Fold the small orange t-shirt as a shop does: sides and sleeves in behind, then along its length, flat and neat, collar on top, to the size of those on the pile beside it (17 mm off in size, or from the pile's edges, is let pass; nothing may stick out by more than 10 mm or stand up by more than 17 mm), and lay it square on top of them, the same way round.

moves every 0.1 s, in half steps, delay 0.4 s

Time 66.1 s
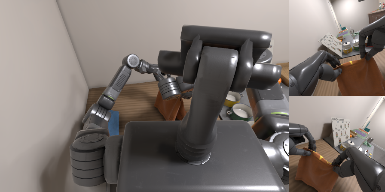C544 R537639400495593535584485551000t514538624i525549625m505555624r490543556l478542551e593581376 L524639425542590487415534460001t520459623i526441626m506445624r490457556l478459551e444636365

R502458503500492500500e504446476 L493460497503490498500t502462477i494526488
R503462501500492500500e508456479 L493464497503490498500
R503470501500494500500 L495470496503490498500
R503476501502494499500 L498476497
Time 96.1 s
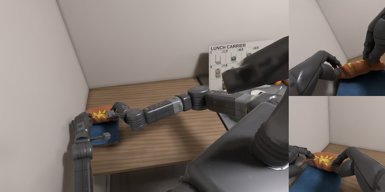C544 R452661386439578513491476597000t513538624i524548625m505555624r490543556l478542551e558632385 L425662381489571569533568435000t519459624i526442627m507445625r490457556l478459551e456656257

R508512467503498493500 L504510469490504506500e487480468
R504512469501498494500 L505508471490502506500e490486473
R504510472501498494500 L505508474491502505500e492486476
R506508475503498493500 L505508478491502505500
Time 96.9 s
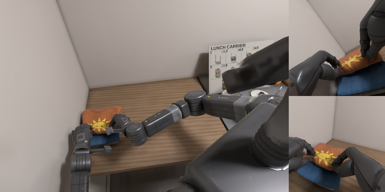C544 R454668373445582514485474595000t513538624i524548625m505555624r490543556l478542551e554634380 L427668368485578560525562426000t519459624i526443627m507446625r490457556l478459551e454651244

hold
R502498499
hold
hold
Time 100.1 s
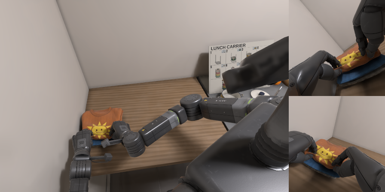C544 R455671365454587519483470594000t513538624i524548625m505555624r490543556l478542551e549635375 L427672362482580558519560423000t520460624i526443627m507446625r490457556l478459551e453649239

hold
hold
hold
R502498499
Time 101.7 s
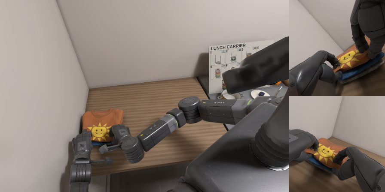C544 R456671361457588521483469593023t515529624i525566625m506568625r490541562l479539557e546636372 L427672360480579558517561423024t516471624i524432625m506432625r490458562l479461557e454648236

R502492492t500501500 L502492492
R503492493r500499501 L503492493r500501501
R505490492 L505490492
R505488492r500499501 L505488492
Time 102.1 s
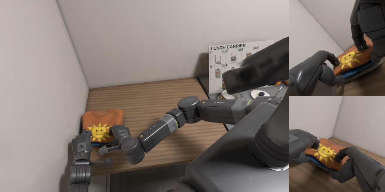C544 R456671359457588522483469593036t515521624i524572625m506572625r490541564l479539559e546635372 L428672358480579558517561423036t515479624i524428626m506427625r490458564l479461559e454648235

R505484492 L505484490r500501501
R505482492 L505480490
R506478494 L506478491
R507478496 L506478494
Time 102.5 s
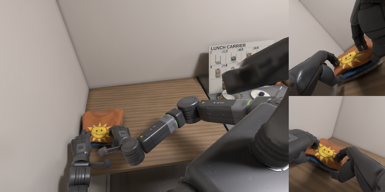C544 R456669358457588522483469593035t515522624i524572625m506572625r490540565l479539559e545635371 L428670357480579558517561423035t515478624i524428625m506428625r490459565l479461560e454647233

R509478499 L505480497
R510480501500498500500 L506482499
R513480506502494499500 L504484500
R517480508503488498500 L506486501
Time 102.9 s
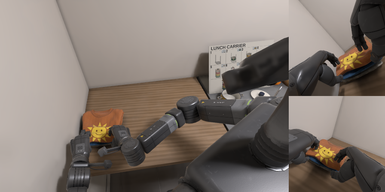C544 R457666356457588522483469593035t515522624i524572625m506572625r490540566l479539559e545634371 L428667355480579558517561423035t515478624i524428625m506428625r490460566l479461560e454646231

R523480511505482497500e523482537 L506486501
R527482514506476494500 L506486501
R530482519507472493500 L506486501500498500500
R531482521509470495500 L506486501
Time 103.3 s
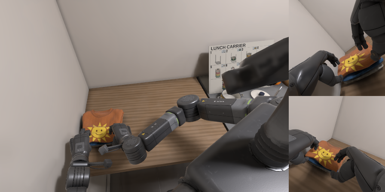C544 R459663356457588521481468593035t515522624i524572625m506572625r490540566l479539559e545633373 L429664354480579558517561423035t515478624i524428625m506428625r490460566l479461560e453645230

R534484524509468495500 L506488501500498500500
R534484524509466495500 L504486500500498500500
R532488525509466495500e558468551 L506486501499496498500
R530488526510468496500e558466549 L506488501
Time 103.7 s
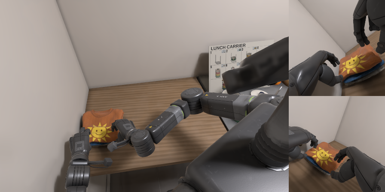C544 R463659359457588518467466588035t515522624i524572625m506572625r490540566l479539559e551630381 L430662354480579558517561423035t515478624i524428625m506428625r490460566l479461560e453644231

R529492524508470497500e557470542 L506488501500496500500
R527496525509472499500e558476537 L506490501500496500500
R524500527509472499500 L506490501
R523500530507472500500 L506488501498496501500
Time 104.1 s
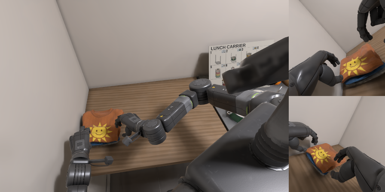C544 R469657363456589514448462576035t515522624i524572625m506572625r490540566l479539559e561625391 L430660354479579558518561423035t515478624i524428625m506428625r490460566l479461560e454645231

R522502531507472500500 L506488501498496501500
R521506534508474502500 L506490501499494498500
R519508538511474503500 L506490501499494498500
R519510542510474501500 L507492500
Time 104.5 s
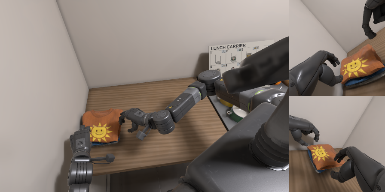C544 R473656368455589511434458562035t515522624i524572625m506572625r490540566l479539559e572620399 L431658355479579557521561423035t515478624i524428625m506428625r490460566l479461560e455647232

R518512545510472501500e557474516 L507492500500494500500
R518514548509472504500e552476512 L506492501500494500500
R516516549509472504500 L507492503499494498500
R517520551509472504500 L507492503498494501500
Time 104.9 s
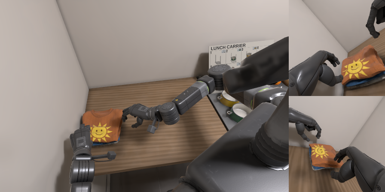C544 R476657373453588508425455549035t515522624i524572625m506572625r490540566l479539559e584617403 L431657355477580556523560424035t515478624i524428625m506428625r490460566l479461560e456649233

R515522552511472503500 L508494502499494498500
R515524554511472503500 L507496500499494498500
R513524555512472504500 L506496501499494498500
R514524553512474504500 L506496501498494501500
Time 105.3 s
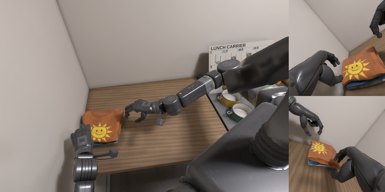C544 R479660382451587506418452532035t515522624i524572625m506572625r490540566l479539559e594612406 L432656355476580555526560424035t515478624i524428625m506428625r490460566l479461560e457651235

R509518534507482503500
R504506514503492501500 L503498501500498500500
hold
hold
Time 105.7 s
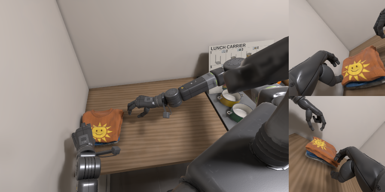C544 R482665393448585502415448510035t515522624i524572625m506572625r490540566l479539559e600612406 L433655355474581553530559425035t515478624i524428625m506428625r490460566l479461560e459654237

hold
R502498499
L503498501
L505498511497500499500
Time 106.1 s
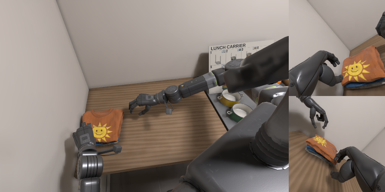C544 R483667398447585501415447501035t515522624i524572625m506572625r490540566l479539559e602613406 L434655356473581552532559425035t515478624i524428625m506428625r490460566l479461560e460655238

L506498525493502497500
L506496536492502495500
L508496544490504495500
L511498552489504493500
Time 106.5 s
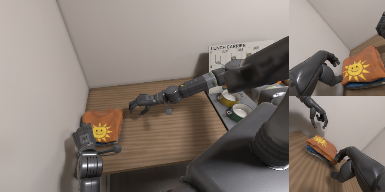C544 R483667398447585501415447502035t515522624i524572625m506572625r490540566l479539559e602613406 L434655356473581552532559425035t515478624i524428625m506428625r490460566l479461560e460655238

L513498560486506492500
L514498564485506491500
L514498569482506490500
L514500572480506491500
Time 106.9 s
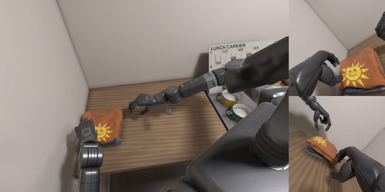C544 R483667398447585501415447502035t515522624i524572625m506572625r490540566l479539559e602613406 L435655363476585548532553422035t515478624i524428625m506428625r490460566l479461560e458655245

L516502575480506491500
L517502574481506493500
L517502574481506493500
L518506571481506493500
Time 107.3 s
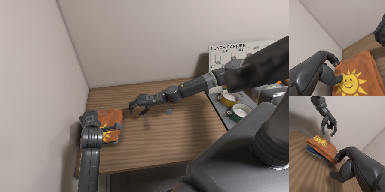C544 R483667398447585501415447502035t515522624i524572625m506572625r490540566l479539559e602613406 L437655375484591539532542415035t515478624i524428625m506428625r490460566l479461560e454654261

L516510568481506493500
L518520564482506494500
L516526560483506496500
L515534554485506495500
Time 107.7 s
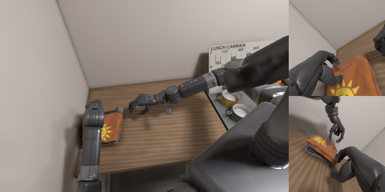C544 R483667398447585501415447502035t515522624i524572625m506572625r490540566l479539559e602613406 L440657389490596527531529409035t515478624i524428625m506428625r490460566l479461560e453650280

L513536548486506497500
L512536542489504497500
L513534537489504497500
L509528530492502498500
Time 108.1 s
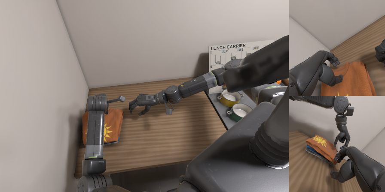C544 R483667398447585501415447502035t515522624i524572625m506572625r490540566l479539559e602613406 L443661400495598517528518406035t515478624i524428625m506428625r490460566l479461560e455644295

L506522522493502500500
L503512512497502499500
hold
hold
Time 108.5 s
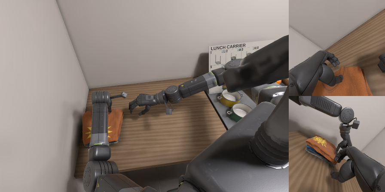C544 R483667398447585501415447502035t515522624i524572625m506572625r490540566l479539559e602613406 L445669409498600507525507403035t515478624i524428625m506428625r490460566l479461560e459641305

hold
hold
L501498497
hold
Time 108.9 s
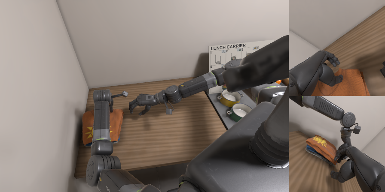C544 R483667398447585501415447502035t515522624i524572625m506572625r490540566l479539559e602613406 L446671412499600505524505403035t515478624i524428625m506428625r490460566l479461560e461639309

L500498496
hold
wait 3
L499502498
L499508498
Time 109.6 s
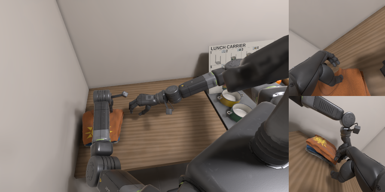C544 R483667398447585501415447502035t515522624i524572625m506572625r490540566l479539559e602613406 L446671411498600505524505403035t515478624i524428625m506428625r490460566l479461560e461639309

L501512497
L502512499
L502512499
L501512497
L501498497t501499500
hold
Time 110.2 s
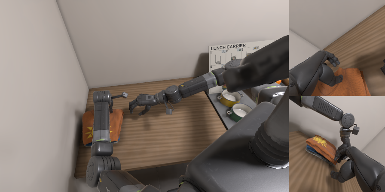C544 R483667398447585501415447502035t515522624i524572625m506572625r490540566l479539559e602613406 L446673411499600505524505403035t515478624i524428625m506428625r490460566l479461560e461639309

hold
hold
Lt501499500
hold
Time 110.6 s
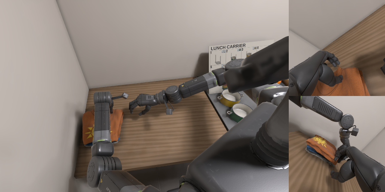C544 R483667398447585501415447502035t515522624i524572625m506572625r490540566l479539559e602613406 L446674411498600505524505403035t514478624i524428625m506428625r490460566l479461560e461640309

L499500498494500499500
L498502501483500496500
L499504503472500494500t501500500
L500506504465500493500
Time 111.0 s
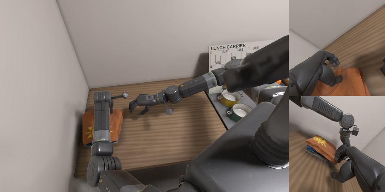C544 R483667398447585501415447502035t515522624i524572625m506572625r490540566l479539559e602613406 L446673411499600505524505403035t514478624i524428625m506428625r490460566l479461560e461640309

L500508504464500492500
L500506504467500492500t501501500
L501506502471500492500
L501502497481500495500
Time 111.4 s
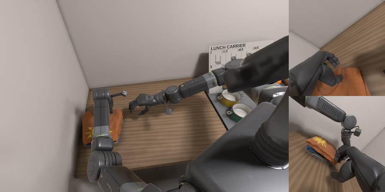C544 R483667398447585501415447502035t515522624i524572625m506572625r490540566l479539559e602613406 L446674411501600495524495403034t515478624i524428625m506428625r490460566l479461560e462635314

hold
L499500494498498501500
Lt499500500
hold
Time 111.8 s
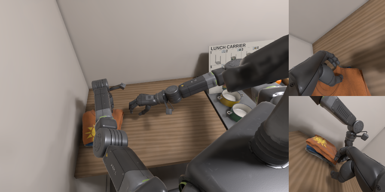C544 R483667398447585501415447502035t515522624i524572625m506572625r490540566l479539559e602613406 L446676412507596474523473407035t515478624i524428625m506428626r490460566l479461560e468620327

Lt499498500i500502500
L500498493t500496500i500504500
Lt500496500i500504500
L501496490t500496500i500505500e485506491
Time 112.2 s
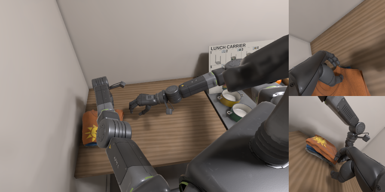C544 R483667398447585501415447502035t515522624i524572625m506572625r490540566l479539559e602613406 L446676412507595470523469408035t515478624i524428625m506428625r490460566l479461560e471616330

L501496490t500496500i500504500e484504489
L502496487t500496500i500505500e484506489
L503496489t500496500i500501500
L501494490t500496500i500499500
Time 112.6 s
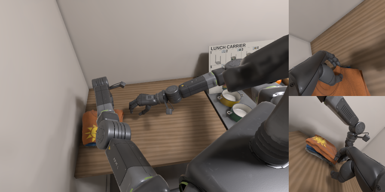C544 R483667398447585501415447502035t515522624i524572625m506572625r490540566l479539559e602613406 L446676412507595470523469408031t515475624i524432625m506427626r490460566l479461560e470617329

L502494492t500496500
L502494492t500496500
L502496492t500496500
L501496490t500496500
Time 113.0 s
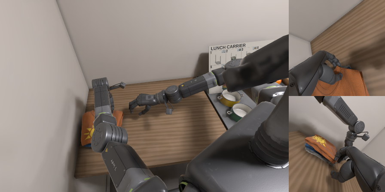C544 R483667398447585501415447502035t515522624i524572625m506572625r490540566l479539559e602613406 L446675410507595470523469408025t515471624i524435626m506428626r490460566l479461560e467619327

L501496490t500496500
Lt500496500
Lt500496500
Lt500496500
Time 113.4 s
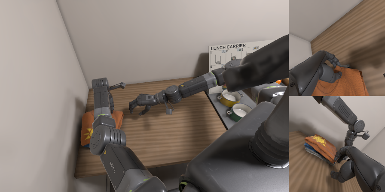C544 R483667398447585501415447502035t515522624i524572625m506572625r490540566l479539559e602613406 L447675409507595470523469408021t515467625i524434625m506427626r490460566l479461560e466620325

Lt500496500
Lt500496500
Lt499495500
Lt499494500
